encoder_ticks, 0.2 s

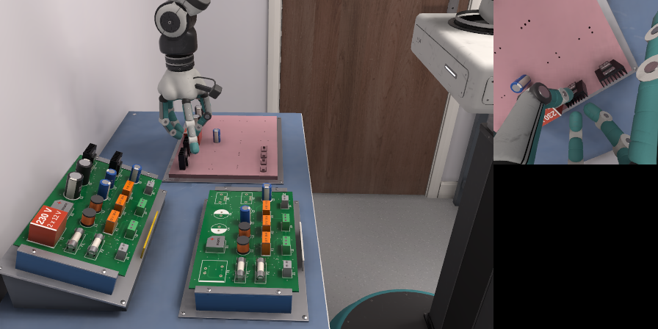R joints 7 53 89 0 39 -8, 645 -74 58, 0 0 -100, 100 1 0, 22, tips 0 -19 147, 113 -37 129, 11 15 146, -11 15 147, -113 -36 129. Torso joints 816. Base. Camera 455 846 516, 5 -86 -51, -100 -5 -1
2131,2647,3056,2047,2488,1957,22,0,-19,147,113,-37,129,11,15,146,-11,15,147,-113,-36,129,816,0,0,2048

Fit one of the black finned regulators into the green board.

2132,2647,3055,2049,2488,1958,22,0,-19,147,113,-37,129,11,15,147,-11,15,147,-113,-36,129,816,0,0,2048
